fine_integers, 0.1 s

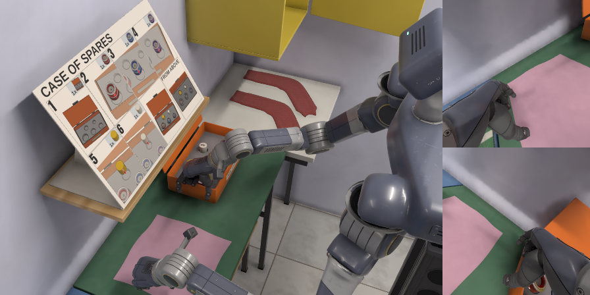R 575 3 84, 5 12 -99, 99 11 6, 48, tips 15 4 124, 16 90 125, 7 43 74, -10 40 66, -21 39 59. L 553 286 42, -3 -20 -98, -100 4 2, 49, tips 15 -3 125, 15 -90 125, 6 -43 74, -10 -40 66, -21 -39 60. Base. Camera 152 847 1132, 27 -69 -68, -93 -38 1
57488,342,8425,-20570,-23112,-1818,4815,1471,355,12446,1551,9024,12544,660,4316,7429,-1020,4007,6585,-2114,3943,5937,55305,28636,4165,20679,-21400,1910,4909,1467,-271,12456,1460,-9028,12543,621,-4333,7407,-988,-4033,6592,-2116,-3867,5984,0,0,0

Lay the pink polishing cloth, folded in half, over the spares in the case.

55962,4939,6361,-21094,-21825,-1961,4868,1476,365,12448,1555,9044,12543,661,4318,7440,-1027,3998,6570,-2066,3864,5982,55306,28642,4164,20680,-21403,1905,4905,1463,-281,12458,1463,-9047,12542,624,-4339,7377,-998,-4114,6524,-2086,-3865,5979,-4,-13,2
